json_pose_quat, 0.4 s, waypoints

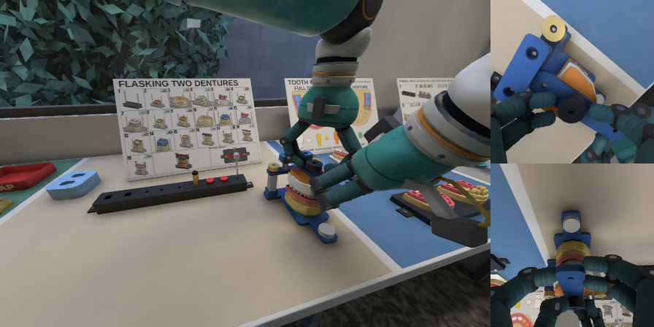R 413 -151 896, 51 13 -85, -26 97 -1, 25, tips 0 -23 130, 12 18 130, -12 19 130. L 477 -134 912, -1 -1 -100, -66 -75 1, 35, tips 0 27 129, 12 -25 130, -12 -25 131. Base. Head 0 28. Camera 199 0 1071, 88 0 -47, 0 -100 0
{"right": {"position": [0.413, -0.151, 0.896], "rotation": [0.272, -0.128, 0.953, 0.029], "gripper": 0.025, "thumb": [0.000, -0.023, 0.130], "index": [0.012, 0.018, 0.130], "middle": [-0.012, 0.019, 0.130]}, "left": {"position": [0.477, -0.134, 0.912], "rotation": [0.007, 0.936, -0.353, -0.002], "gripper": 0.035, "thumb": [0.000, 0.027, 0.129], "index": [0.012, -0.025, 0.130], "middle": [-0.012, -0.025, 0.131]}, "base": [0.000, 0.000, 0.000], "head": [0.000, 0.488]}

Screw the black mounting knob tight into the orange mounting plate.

{"right": {"rotation": [0.273, -0.127, 0.953, 0.034], "gripper": 0.011, "thumb": [0.000, -0.019, 0.129], "index": [0.012, 0.015, 0.129], "middle": [-0.012, 0.013, 0.127]}, "left": {"position": [0.477, -0.134, 0.911], "rotation": [0.004, 0.995, 0.104, -0.006], "thumb": [0.000, 0.026, 0.129], "index": [0.012, -0.025, 0.131], "middle": [-0.012, -0.025, 0.130]}}
